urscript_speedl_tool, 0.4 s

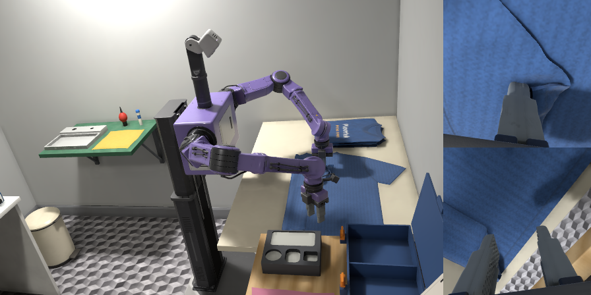R 192 965 1225, 0 100 0, 51 0 -86, 44. L 316 1048 1685, 0 100 0, 97 0 -25, 0. Base. Camera 1068, -8 45 89, 99 17 0

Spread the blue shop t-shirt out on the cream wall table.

speedl(in_tool([0.000, 0.000, 0.000, 0.00, 0.00, 0.00]), a=5) # right
rq_move(136) # right
speedl(in_tool([0.001, 0.064, 0.003, 0.00, 0.00, 0.00]), a=5) # left
rq_move(255) # left
set_base([0.000, 0.000, 0.000])
